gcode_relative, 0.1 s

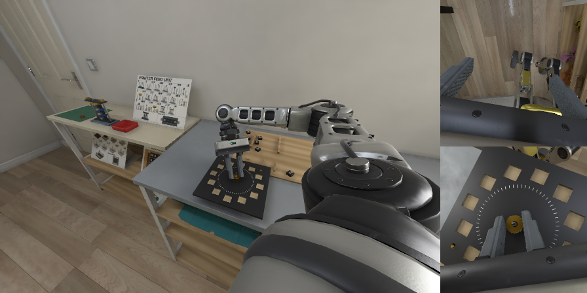R 295 -374 65, -49 32 -81, 55 84 0, 25. L 360 280 317, 0 0 -100, 0 -100 0, 110. Base. Head -49 34. Camera 98 -66 428, 54 -62 -57, -75 -66 0

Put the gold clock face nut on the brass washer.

T1 G91 G1 X0.0 Y0.0 Z0.0 A0.0 B0.0 C0.0 S39.8
